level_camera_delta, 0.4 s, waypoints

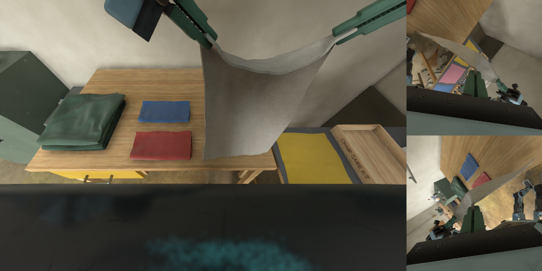R 224 93 255, -69 70 20, 59 70 -41, 3. L 5 97 246, 68 70 20, 59 -69 42, 3. Base. Head 0 57. Camera 1353, 0 84 54, 100 0 0

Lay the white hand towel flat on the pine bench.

R502511495495500501497 L501511496495500499498 B500500500
